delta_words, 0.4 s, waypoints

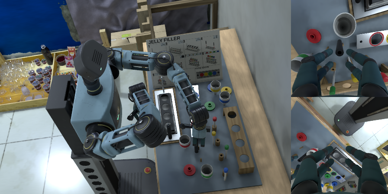R -190 1360 919, 0 100 1, -76 -1 65, 29, tips 18 -23 131, 19 23 131, -19 22 131, -19 -22 131. L 60 1474 854, -1 100 0, 19 0 98, 31, tips 18 24 131, 19 -24 131, -19 -24 131, -19 24 131. Base. Camera 1601, -11 79 61, 99 14 0

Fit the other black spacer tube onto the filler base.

R right 0 open 1t500500500i500500500m500500500r500500500 L down 45 away 1 tipright 1 open 1t500500500i500500500m500500500r500500500 B500500500
